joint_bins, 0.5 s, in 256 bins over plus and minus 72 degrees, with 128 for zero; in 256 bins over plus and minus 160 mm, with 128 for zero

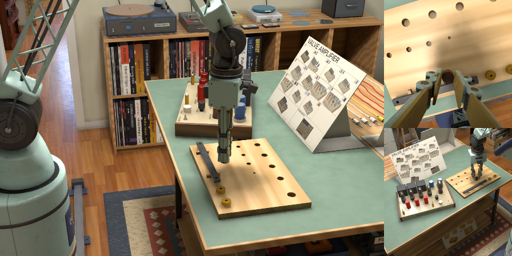R joints 4 24 127 -3 29 23, 604 -42 87, 0 -2 -100, -41 -91 2, 26. Torso joints 32. Camera 233 -1270 809, 19 87 -45, 98 -22 0

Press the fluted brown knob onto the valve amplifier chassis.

108 124 130 128 130 144 0 128
